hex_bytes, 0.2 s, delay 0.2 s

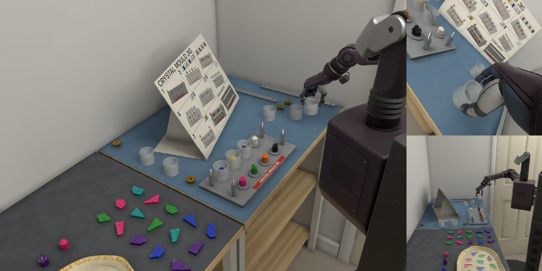R 335 665 1129, 0 100 0, -95 0 32, 27, tips 13 12 104, 13 67 105, 5 37 54, -8 33 49, -18 33 44. Base. Camera 759, -3 57 82, 100 6 0

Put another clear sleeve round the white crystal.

9A09857AF800800800D86800800800800800800800800800800800800800800800800800800
